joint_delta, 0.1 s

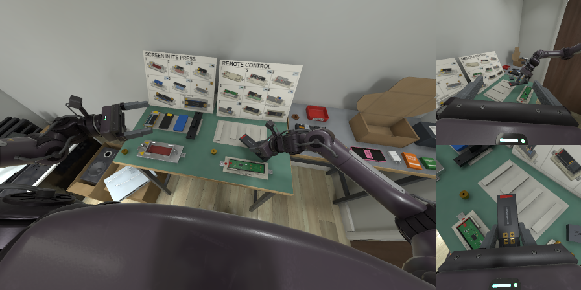R joints 39 48 -56 103 -50 -22 -115, 517 -96 76, 36 46 -81, 79 -62 0, 45. L joints 19 112 -68 117 45 50 -96, 408 305 313, 49 -87 -7, -87 -49 -3, 110. Torso joints 816. Base. Camera 123 14 664, 53 10 -84, 18 -98 0

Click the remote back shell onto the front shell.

R516508485501458576419494
